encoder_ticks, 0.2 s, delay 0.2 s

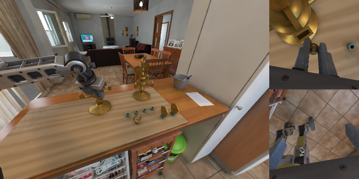R joints 121 72 -96 119 -70 105 -130, 340 -300 217, 0 0 -100, 0 -100 0, 110. L joints 121 78 -111 123 -99 80 55, 424 337 156, 40 7 -91, 16 -99 0, 16. Torso joints 472. Base. Head 20 31. Camera 124 31 428, 80 30 -52, 35 -94 0
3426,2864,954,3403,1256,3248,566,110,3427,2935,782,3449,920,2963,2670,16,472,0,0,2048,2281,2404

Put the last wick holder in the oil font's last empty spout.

3426,2864,954,3403,1256,3248,566,110,3427,2935,782,3449,920,2963,2670,38,472,0,0,2048,2280,2404
